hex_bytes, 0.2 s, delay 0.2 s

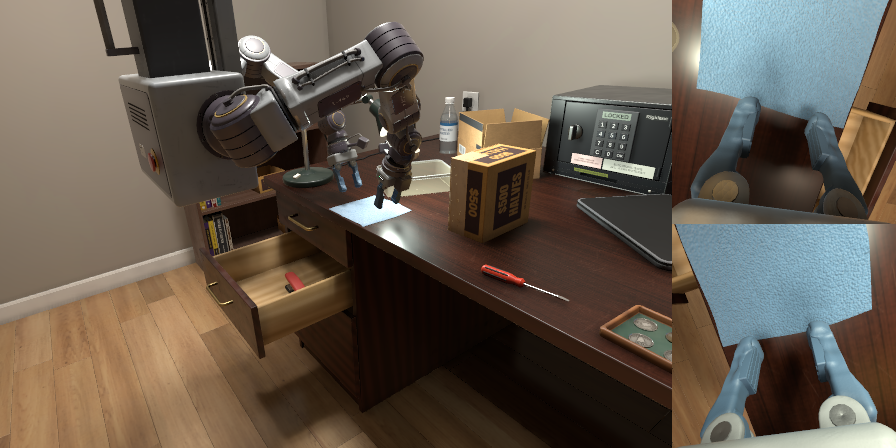R 102 390 1010, -19 93 32, 85 0 52, 36. L 13 390 1146, 22 93 -31, -81 0 -58, 37. Base. Camera 1194, -3 40 91, 100 7 0

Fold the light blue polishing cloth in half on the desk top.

7F18048A38008008008007EF7FE8A38008008007C7800800800
